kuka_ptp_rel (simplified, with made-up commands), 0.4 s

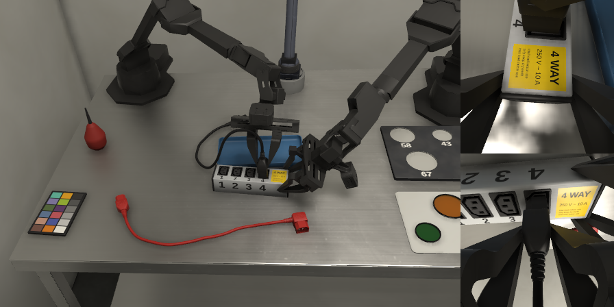R joints 58 43 57 -28 66 65, 454 -10 82, 51 0 -86, -2 100 -1, 21. L joints 38 37 83 48 41 98, 452 38 28, 4 -65 -76, -100 -5 0, 50. Camera 1181 110 762, -73 -19 -66, -20 98 -6

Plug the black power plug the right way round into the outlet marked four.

R: PTP_REL {A1 0.68, A2 -0.35, A3 1.66, A4 -3.80, A5 -1.72, A6 2.59}
R: GRIP(16.8)
L: GRIP(45.5)
